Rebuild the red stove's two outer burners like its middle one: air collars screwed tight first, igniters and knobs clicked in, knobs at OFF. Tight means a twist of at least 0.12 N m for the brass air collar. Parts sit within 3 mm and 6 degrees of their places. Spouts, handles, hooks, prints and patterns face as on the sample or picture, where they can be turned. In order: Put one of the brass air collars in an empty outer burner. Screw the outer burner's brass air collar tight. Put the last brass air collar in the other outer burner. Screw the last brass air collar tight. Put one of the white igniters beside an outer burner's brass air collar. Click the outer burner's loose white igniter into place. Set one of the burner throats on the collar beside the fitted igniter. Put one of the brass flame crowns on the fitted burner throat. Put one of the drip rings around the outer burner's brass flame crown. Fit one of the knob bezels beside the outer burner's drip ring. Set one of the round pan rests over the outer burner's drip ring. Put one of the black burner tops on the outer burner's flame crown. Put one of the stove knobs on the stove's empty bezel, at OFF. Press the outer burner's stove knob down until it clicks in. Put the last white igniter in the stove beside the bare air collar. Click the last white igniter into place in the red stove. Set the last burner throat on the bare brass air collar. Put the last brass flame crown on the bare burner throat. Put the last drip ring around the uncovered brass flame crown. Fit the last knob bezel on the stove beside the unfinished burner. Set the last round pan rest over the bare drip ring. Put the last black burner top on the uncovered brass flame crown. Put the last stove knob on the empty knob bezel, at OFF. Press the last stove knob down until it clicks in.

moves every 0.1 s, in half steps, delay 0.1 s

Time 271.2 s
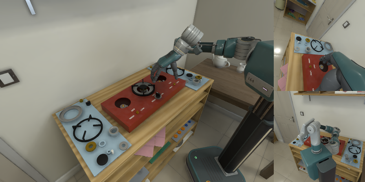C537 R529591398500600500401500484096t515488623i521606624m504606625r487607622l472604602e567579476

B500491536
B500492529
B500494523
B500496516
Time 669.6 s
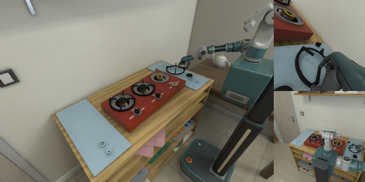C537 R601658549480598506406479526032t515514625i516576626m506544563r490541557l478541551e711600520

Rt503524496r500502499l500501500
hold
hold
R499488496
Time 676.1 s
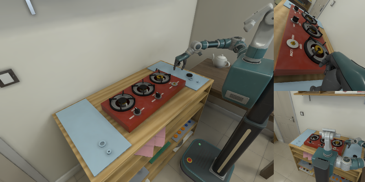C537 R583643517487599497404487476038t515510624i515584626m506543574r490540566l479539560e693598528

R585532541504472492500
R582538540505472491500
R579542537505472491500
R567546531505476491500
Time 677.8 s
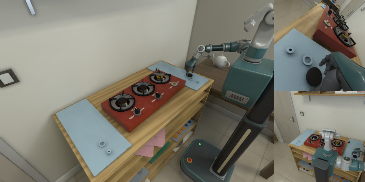C537 R614664532500600500418500443044t515506624i515587626m506543574r490540566l479539560e707602522

R500508497
R500508497
R500508497e498498501
R500508497e498496501
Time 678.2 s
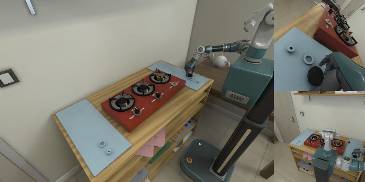C537 R615666532500600500418500443044t515506624i515587626m506543574r490540566l479539560e707602522

R500506497e498498501
hold
R499498498
hold
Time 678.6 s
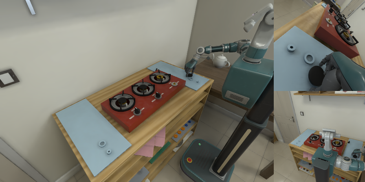C537 R615667532500600500418500443044t515506624i515587626m506543574r490540566l479539560e707602522

hold
Rt500505500i500496500
hold
Ri500496500
Rt500504500i500496500
Ri500496500
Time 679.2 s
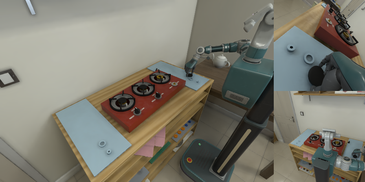C537 R614667532500600500418500443037t515511624i515583626m506543574r490540566l479539560e707602522

Rt500503500i500496500
Rt500503500i500495500
Rt501501500i501498500
Rt501507499i501493499m500500498r500500498l500501498
Rt501513498i501488498m500500497r500500497l500500497
R500494497t501514498i501486498m500500497l501500497
R500482497t500516498i501485498m500500497r500500497l501500497
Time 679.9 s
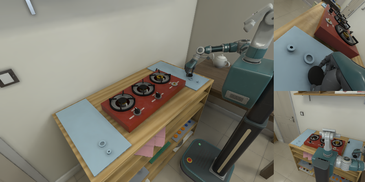C537 R614667532500600500418500443032t515514624i515579625m506544572r490540564l479539558e707602522

R492462493m500500497r500500497
R479444489500498500500m500500497l500500498
R457434480t501515498m500500497r500500497l500500498
R437436471500498500500
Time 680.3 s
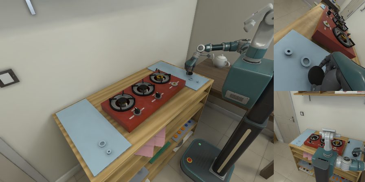C537 R613660532500600500418500443032t514514624i515579625m506544569r490540561l479539555e706601523

R423444466500496500500i502485498m500500497r500501497l500501498
R416452464
R413456463501498502500m500500497l500501498e426484525
R414460461501496502500m500501498r499501499
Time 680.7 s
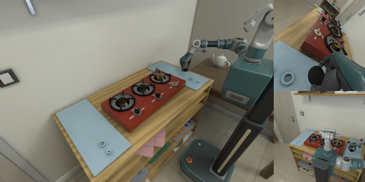C537 R597648525500600500419500441032t514514624i515579625m506544565r490541558l479540553e693599528

R413466459500496500500
R410470459
R408472460501498502500t502515498i501485498m500501499r500501499l500501499
R408476460501496502500e410486501
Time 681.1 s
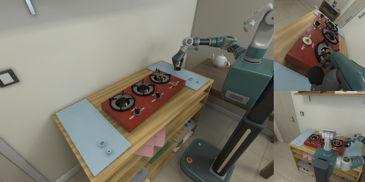C537 R577641517500600500421500439032t514514624i515579625m506545563r490541557l478541552e675596532

R408480460e404486496
R408484460500496500500e409488490
R410492459
R414502461500498503500
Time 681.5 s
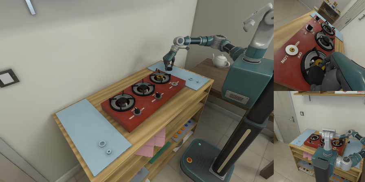C537 R557637509500600500423500437033t515514624i515579625m506545562r490542556l478542551e654593531

R430514468500498503500
R456530479
R479534489
R494532495
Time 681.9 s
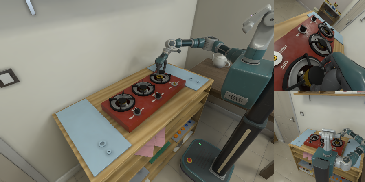C537 R541640503500600500424500435033t515514624i515579625m506545562r490542556l478542551e639595527

R500520497
hold
hold
hold
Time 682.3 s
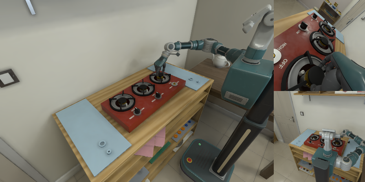C537 R540645503499600500424499436033t515514624i515579625m506545562r490542556l478542551e638598527

R500500497
R499504498
R499508498
R499508498
R499508498
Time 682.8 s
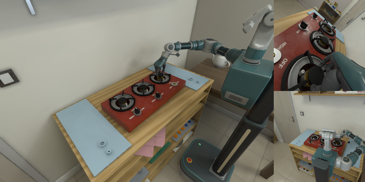C537 R540646503499600500423499436033t515514624i515579625m506545562r490542556l478542551e638599527

R499508498
R500508497
R500510497
R500510497
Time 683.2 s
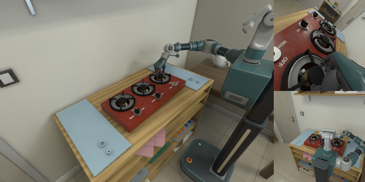C537 R540648503499600500423499436033t515514624i515579625m506545562r490542556l478542551e638600527

R500508497
R500504497
hold
hold
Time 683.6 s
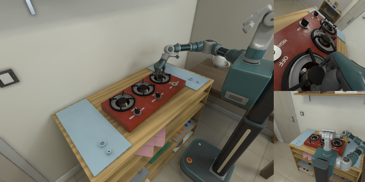C537 R540650503499600500423499436033t515514624i515579625m506545562r490542556l478542551e638601527

Rt500508499i500492499
R500502497t500500501i500499500
Rt500499500i500501500
Rt500499500i500502500
Rt500499500i500502500
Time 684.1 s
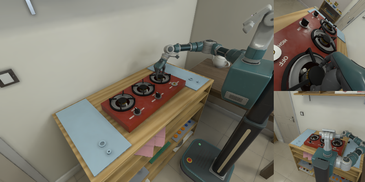C537 R540650503499600500423499436035t515512624i515580625m506545562r490542556l478542551e637601527

Rt500498500i500503500
Rt500495500i500505500m500499504r500499504l500499503
Rt500496500i500504500m500498507
Rm500498507r500497504l501498506
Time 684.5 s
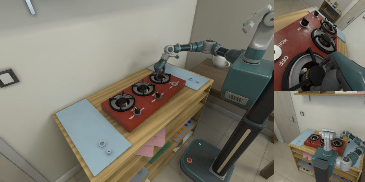C537 R540650503499600500424499436040t515509624i515584625m506545565r490541558l478541552e638601527

Rm500499507r500499505
R500492497m500500505l500500503
R500482497t500501500r500501503l500500502
R500466497t500501500r500500502l500500502
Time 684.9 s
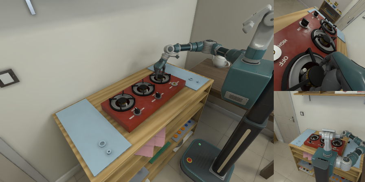C537 R540649503499600500423499436042t515507624i515586625m506543573r490540564l478540557e638601527

R500450500r500500502
R501450514502506499500m500500501
R501462537500514500500e510474503
R503480559500522500500e516484505
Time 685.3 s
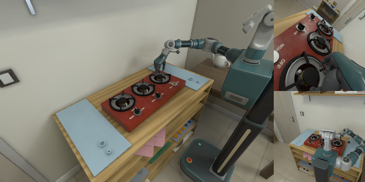C537 R540640506499600500422500438041t515508624i515586625m506543574r490540566l478539559e638597527

R501492573500530500500e519494505
R501502580502534499500
R503508582502536499500
R503514579500536500500
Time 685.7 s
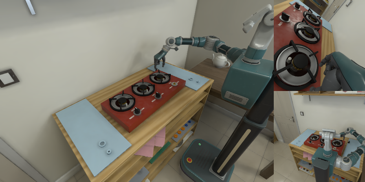C537 R540638523500600500409500457041t515508624i515586625m506543574r490540566l478539559e642594528

R502518577501536502500
R502522577503536500500
R503526576502534499500
R502532574502534499500
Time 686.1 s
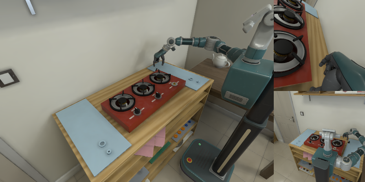C537 R541643541500600500401500484041t515508624i515586625m506543574r490540566l478539559e644595529

R502536572501536502500
R502542562501534502500e492510499
R502550552503530500500e488508497
R500546533503522500500
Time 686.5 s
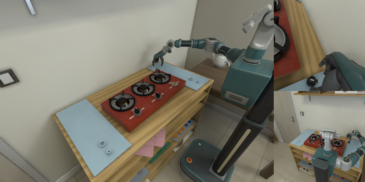C537 R542652556500600500400500509041t515508624i515586625m506543574r490540566l478539559e643598529

R501536512500512500500
R502522499
hold
hold
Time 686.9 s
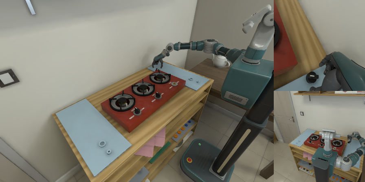C537 R542659559500600500401500517041t515508624i515586625m506543574r490540566l478539559e642600528

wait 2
R500500497
Rt500498500i501503501m500500504
Rt500492501i504510501m499505523
Rt500485500i506513501m499522542
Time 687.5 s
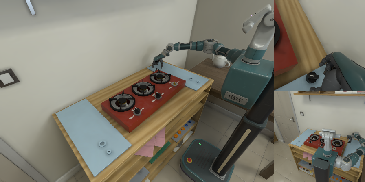C537 R542659559500600500401500517043t515507624i515588626m506543577r490540566l478539559e642601528

Rt500483498i506516498m500555544
Rt500488498i505510498m501553527
Rm501540508
Rm501518500
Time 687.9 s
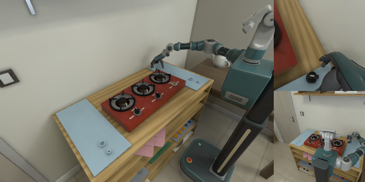C537 R542659559500600500401500517096t515489623i522605625m506595626r490540566l478539559e642601528

Ri501501500
Rt500502501i501498501m500497500
Rt500508501i500492501m500489500
Rt500511501i500488501m500489500
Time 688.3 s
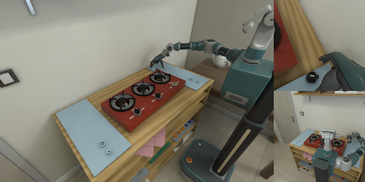C537 R542659559500600500401500517096t515489623i524604625m506603626r490540566l478539559e642601528

Rt500513501i500488500m500489500
Ri500490500m500489500
Ri500489500m500488500
Rt500503498i500489500m500488500
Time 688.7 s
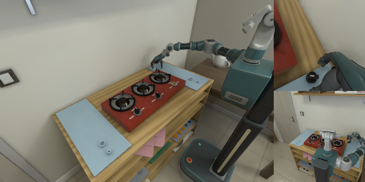C537 R542659559500600500401500517070t515503626i524589626m506588626r490540566l478539559e642601528

Rt500508500i500490500m500495500
Rt500510500i500496500m500495500
Rt500506500m500499500
Rt501509499i500494499m500492498r500500499
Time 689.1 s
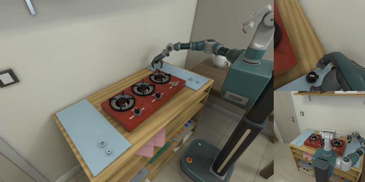C537 R542659559500600500401500517052t515511625i524578626m506579626r490540566l478539559e642601528

Rt500500499i500499500m500498500r500500501
Rt500501500i500499500m500499500
Rt500501500i500502500r500500501
Rm500501500
Rt500502500
hold
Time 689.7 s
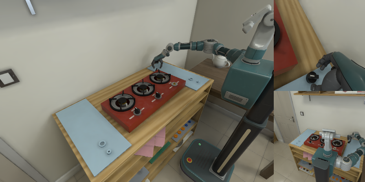C537 R542659559500600500401500517045t515516624i524577625m506577625r490540566l478539559e642601528

R500496497
hold
hold
R501496494
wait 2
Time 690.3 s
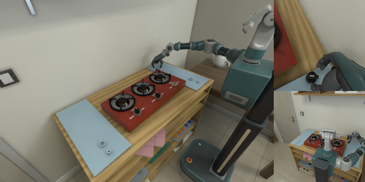C537 R542659559500600500401500517045t515516624i524577625m506577625r490540566l478539559e642600528

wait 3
R501498494
hold
R500498497503500500500
R500498497
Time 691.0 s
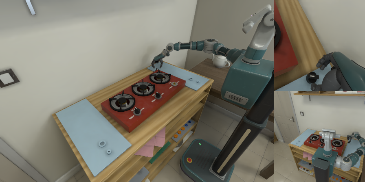C537 R542658559500600501401500517045t515516624i524577625m506577625r490540566l478539559e642600528

hold
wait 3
R502498496
hold
hold
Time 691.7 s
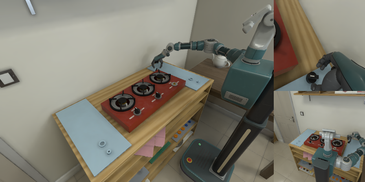C537 R542658559500600501401499517045t515516624i524577625m506577625r490540566l478539559e642600528

hold
R502500499
R502502499
R500506497497500500500
R500508497
R499510496
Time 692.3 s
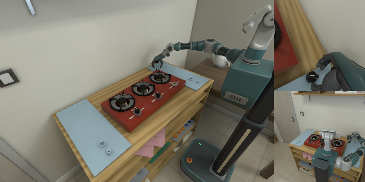C537 R542659559500600501401500517045t515516624i524577625m506577625r490540566l478539559e642601528

R499508496
R500508497
R500508497
R500508497
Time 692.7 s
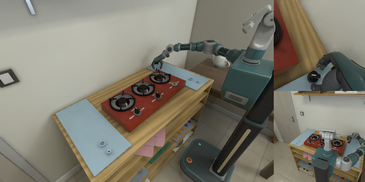C537 R542662559500600500401500517045t515516624i524577625m506577625r490540566l478539559e642602528

R501508494
R501510494
R500510497
R500508497
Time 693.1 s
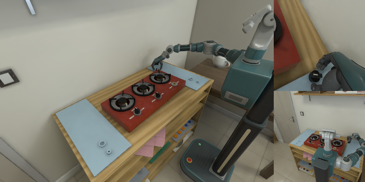C537 R542664559500600500401500517045t515516624i524577625m506577625r490540566l478539559e642603528

R500508497
R502508496
R502506496
R500504497
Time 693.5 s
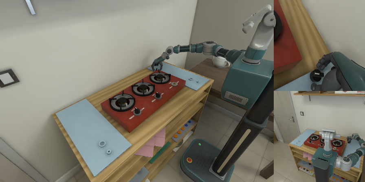C537 R542666559500600500401500517045t515516624i524577625m506577625r490540566l478539559e641605528

hold
hold
hold
Rt500503500i500498500m500497500
Rt500505500i500495500m500495500
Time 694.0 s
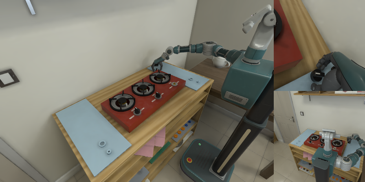C537 R542667559500600500401500517045t515516624i524577625m506577625r490540566l478539559e641605528

Rm500495500
Rt500504500i500495500m500495500
Rt500504500i500495500m500495500
Ri500495500m500495500
